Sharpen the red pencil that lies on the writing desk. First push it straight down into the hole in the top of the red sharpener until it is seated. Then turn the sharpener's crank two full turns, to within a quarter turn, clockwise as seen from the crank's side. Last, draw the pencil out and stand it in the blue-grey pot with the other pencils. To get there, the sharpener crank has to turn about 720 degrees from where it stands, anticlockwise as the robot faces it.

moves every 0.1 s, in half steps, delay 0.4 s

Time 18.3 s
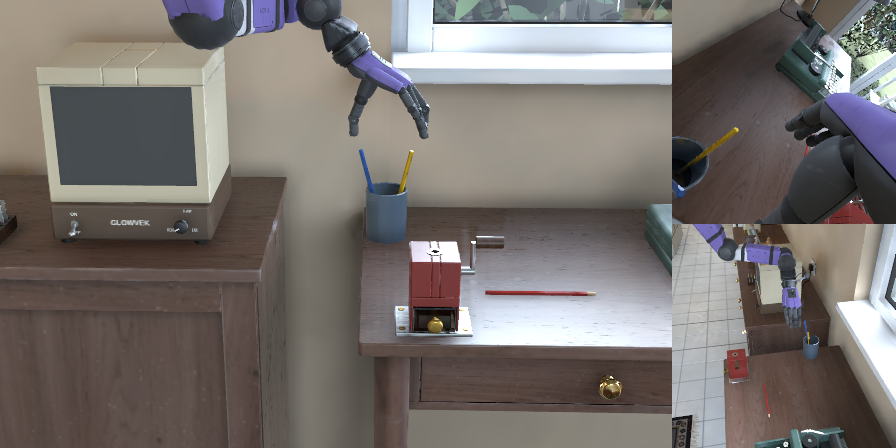C521 R522607644500600499600500496093t515490622i521603619m504605623r487605619l472601598e458549584

hold
Rm500499500
Ri498500500m500485501r500493502l500498501
Ri496500500m500461494r500464501l501481507
Ri495500500m501442477r501442485l504457503
Rm502448466r503439464l509439482
Rm502470470r504461461l509451468
Ri499500500m501489483r503483472l507474470
Rm501497493
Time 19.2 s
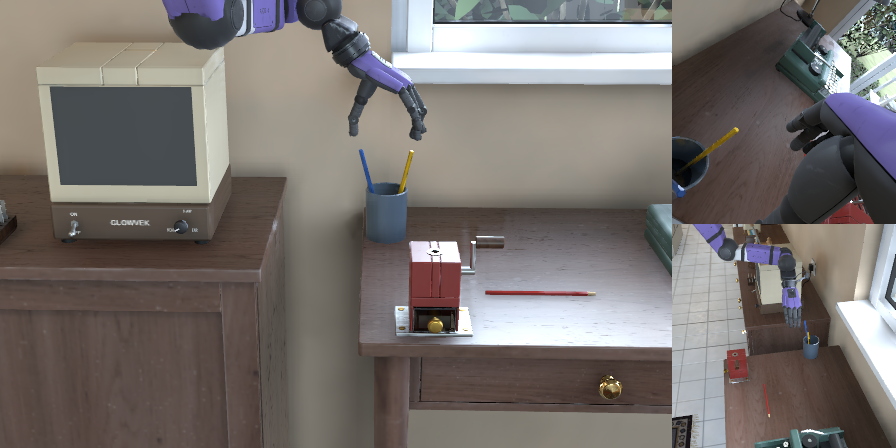C521 R522607644500600499600500496080t515490622i518603619m504567618r487571621l473582605e458549584

Rr500499495
Rl501499498 B505500500
Rr500500498l501499498 B518500500
B532500500
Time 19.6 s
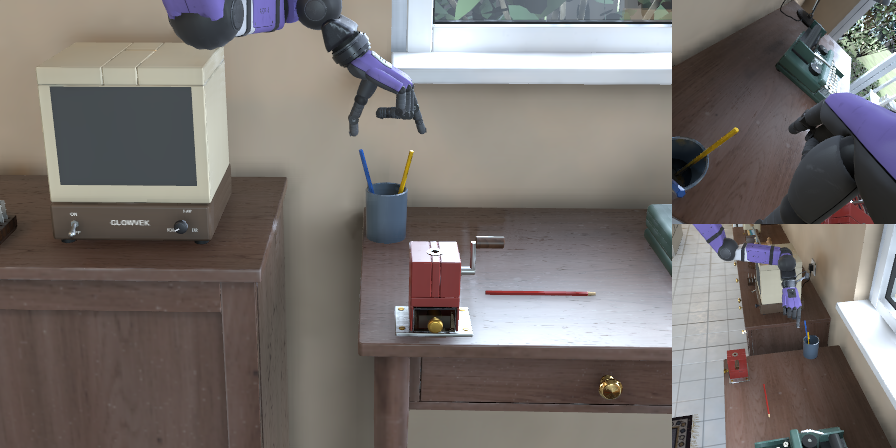C521 R522607644500600499600500496065t515490622i516603619m506537588r491532582l481533575e458549584

Rl501500499 B540500500
B534500500
B519500500
hold
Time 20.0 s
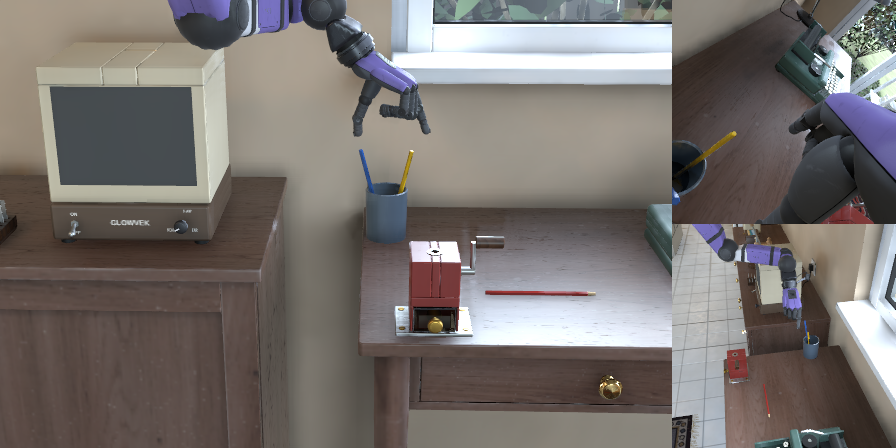C521 R528607644500600499600500496065t515490622i516603619m506536587r491532579l481532571e464549584

hold
hold
hold
hold
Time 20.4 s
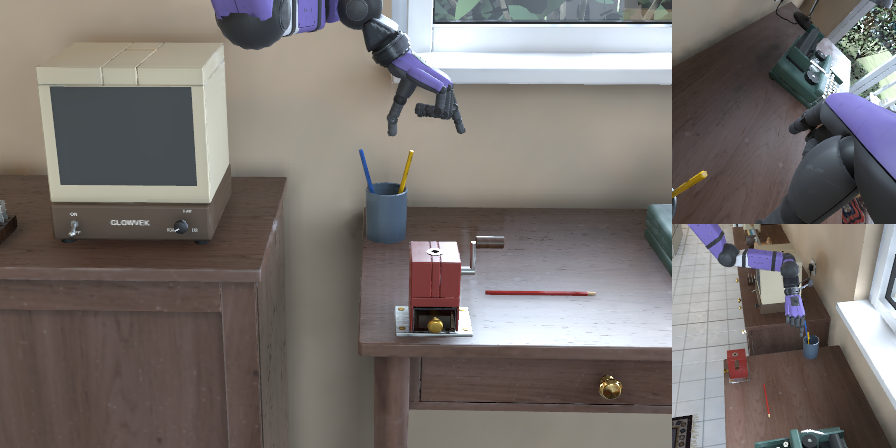C521 R538607643500600499600500496065t515490622i516603619m506536587r491532579l482532571e473549583

hold
R512504486500486500500t500508500i500493502
R522506472500470500500t500512500i499489503
R531510458500462500500t500512500
R531508462500460500500t500509498i499493501
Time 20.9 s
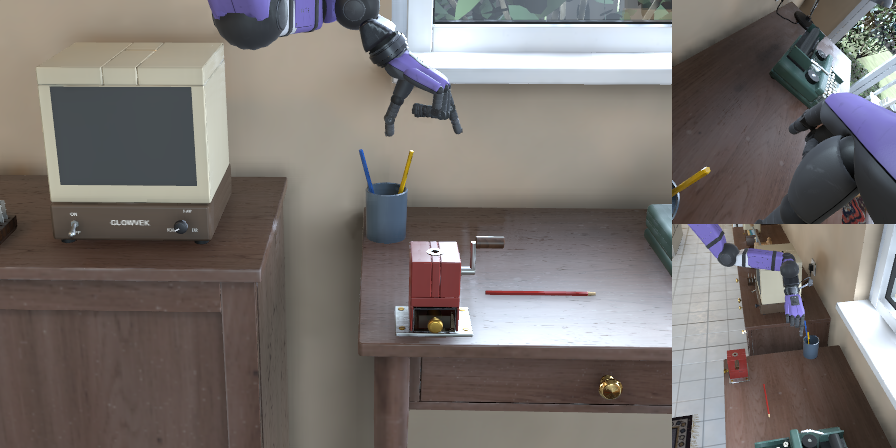C521 R537607643500600499600500496065t515490622i516603619m506536587r491532579l482532571e472549583

R531508462500460500500t500510490i500491493
R529510462502462498500t500511486i501487483
R529510462502462498500t501511487i502489484
R529508462502462500500t501512490i502490489
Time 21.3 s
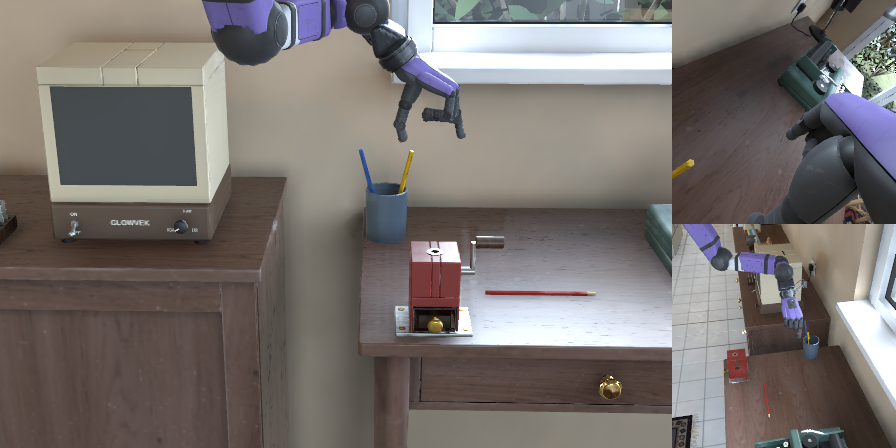C521 R542608639500600499599501515048t515502622i515593621m506536587r491532579l482532571e473555570

R531508462500462500500t502511495i502490497
R529510464502462500500t501511497i501489499
R529510464502460500500t500503499i500496499r500499499
R529510462502460500500t500509497i501490496m500499497r500499496l501500497
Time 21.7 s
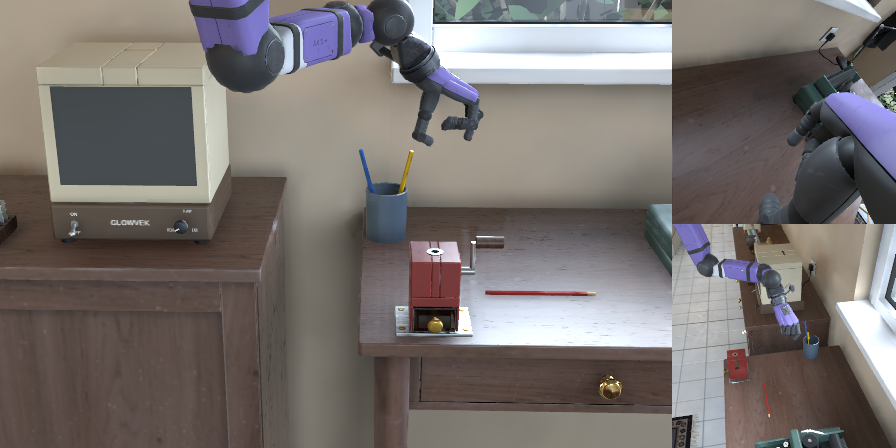C521 R548610631500600499591500541027t516515608i516579607m506536587r491532579l482532571e472560556

R531510462500460500500t500501500i500498500m499500500r500500499l501500500
R531512462500462500500t500501500i500498501m500500501
R531512462502462500500t501500500i500498501m500500501r500500501
R529512464502462502500t501509496i502489495m500499497r500499497l501500498
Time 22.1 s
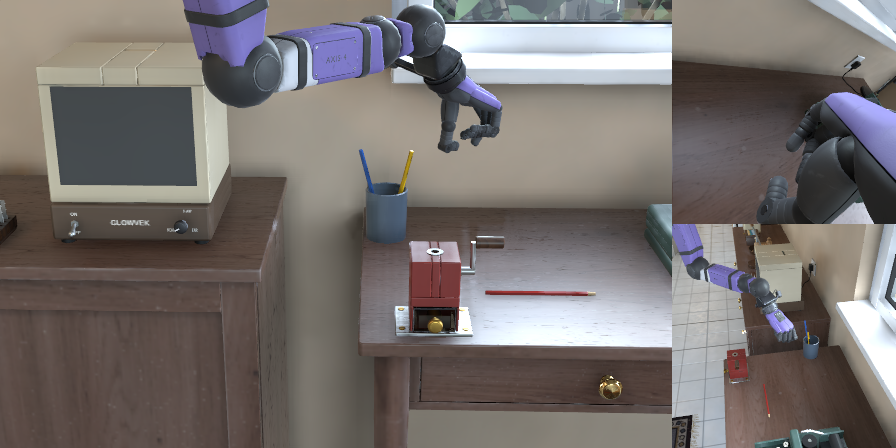C521 R553612624500600499577501564012t517526604i517569605m507536587r491531578l482532570e473561548

R531512462500462502500t500501500i500501500m500501500r500500501l500501501
R531512464500462502500t500498501m500501501r500500501
R531512464500460502500
R529514464500460502500
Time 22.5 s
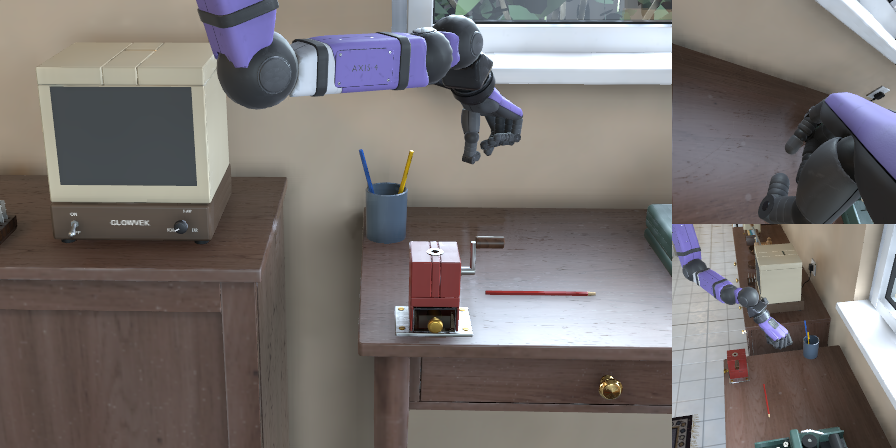C521 R559614618501600499560500580008t517528604i518566605m506536586r491531578l482532570e478560547

R531514464500462500500
R529518464500462500500
R526520468500462502500
R524522474500464502500
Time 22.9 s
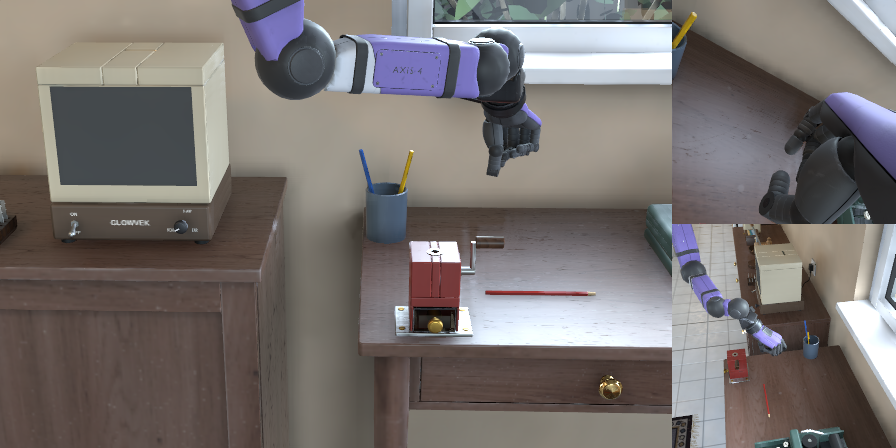C521 R565617610500600499533500594007t518529604i518566605m506537586r492531579l482533570e495555546

R514514484500476500500
R504506494500490500500
hold
hold
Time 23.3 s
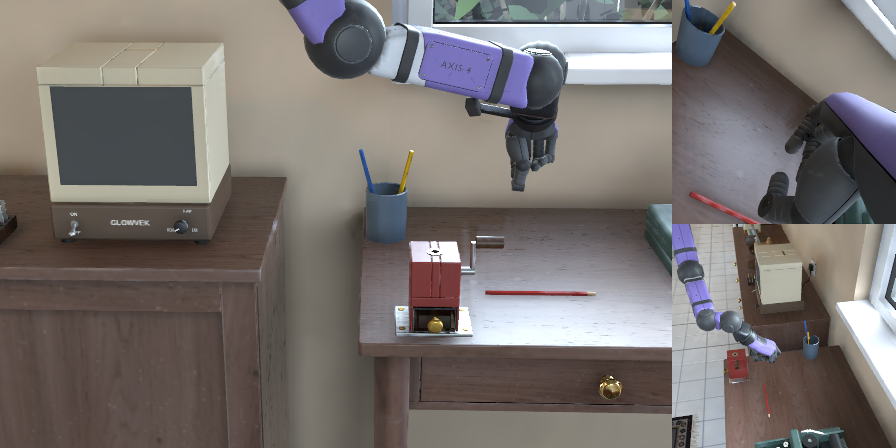C521 R570620604500600500510500599008t518529604i518566605m506537587r492531579l482533571e506550545

hold
R500504500
R500514500e500514500
R500530500e500530500
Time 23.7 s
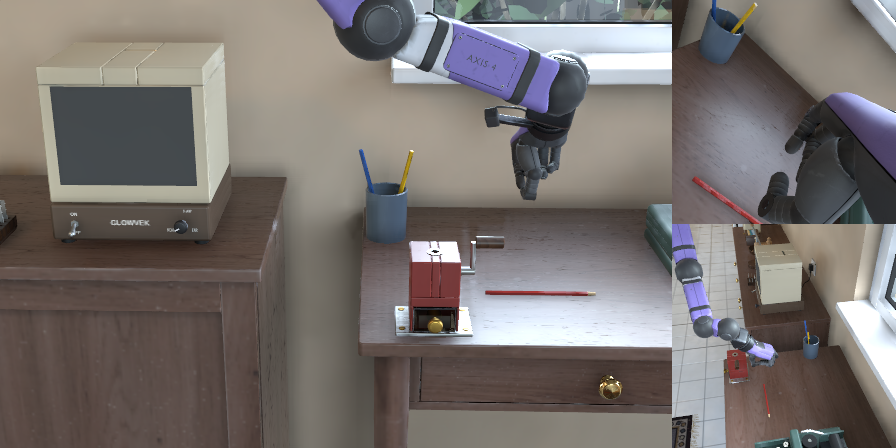C521 R572622602500600500500500600008t518529604i518566605m506537587r492531579l482533571e513545545

R500544500e500544500
R500554500e502546500
R500556500e502546500
R500552500e500544500
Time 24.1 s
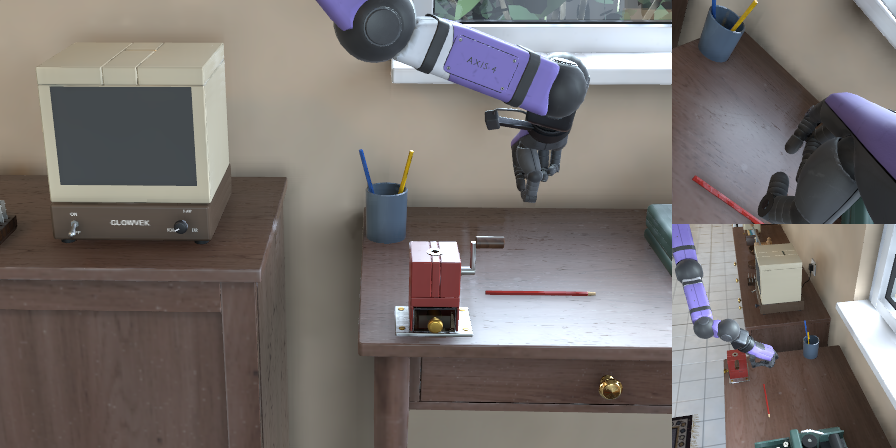C521 R572624602500600500500500600008t518529604i518566605m506537587r492531579l482533571e513546545

R500544500e500544500
R500542500e500544500
R500540500e500544500
R498542500e500544500
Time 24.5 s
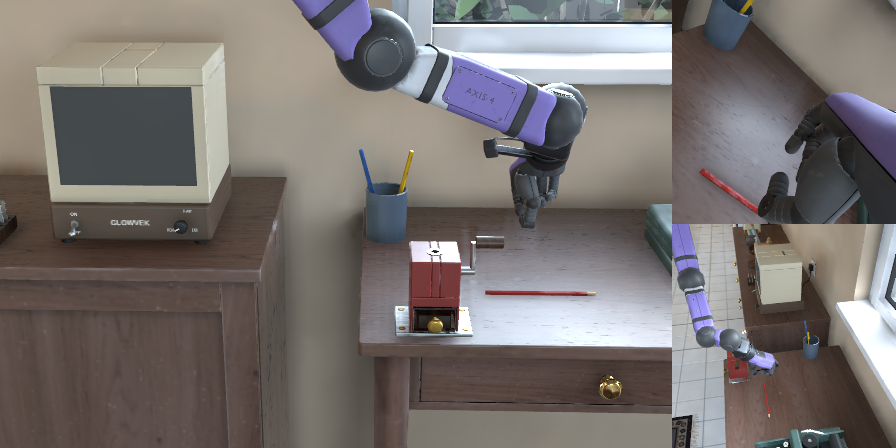C521 R572636602500600500500500600008t518529604i518566605m506537587r492531579l482533571e513557545

R500544500e500544500
R500544500e500544500
R500538500e500544500
R500526500e498542498
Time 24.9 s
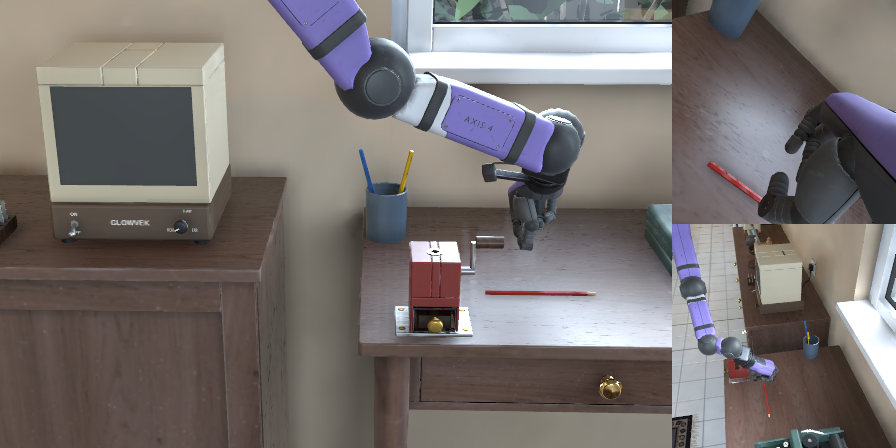C521 R572644602500600500500500600008t518529604i518566605m506537587r492531579l482533571e513566545

hold
hold
hold
hold
